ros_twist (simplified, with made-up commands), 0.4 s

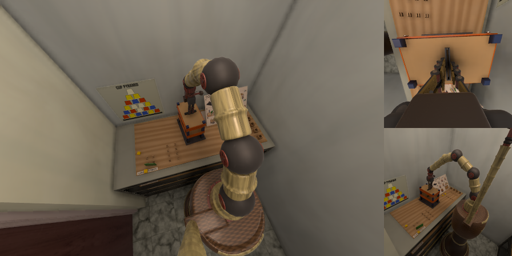R 666 16 275, 1 0 -100, 100 8 1, 12. Base. Camera 47 174 1053, 51 -14 -85, -26 -96 0

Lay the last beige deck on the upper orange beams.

twist: {linear: {x: -0.005, y: -0.001, z: -0.031}, angular: {x: -0.02, y: 0.02, z: 0.00}}
gripper: {position: 0.000}
cmd_vel: {linear: {x: 0.000, y: 0.000}, angular: {z: 0.000}}
